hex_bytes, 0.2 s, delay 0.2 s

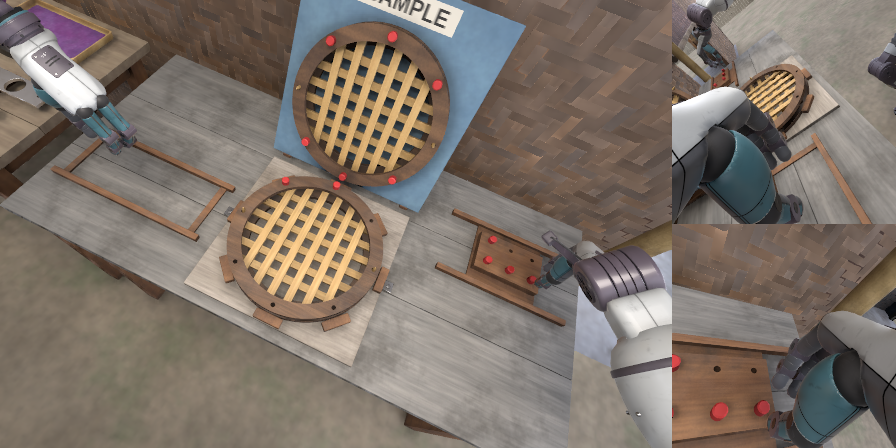R 564 642 248, 0 100 0, 82 0 57, 26, tips 22 35 153, 34 81 154, 9 81 154. L -364 528 436, 3 100 0, -89 2 45, 42, tips 21 -26 153, 29 -89 154, 6 -89 155. Base. Camera 729, 12 87 47, 99 -13 0

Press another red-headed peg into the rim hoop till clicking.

8707EC859800800800C83800800800800800800800800800800800800800800800A4D800800800800800800800800800800800800
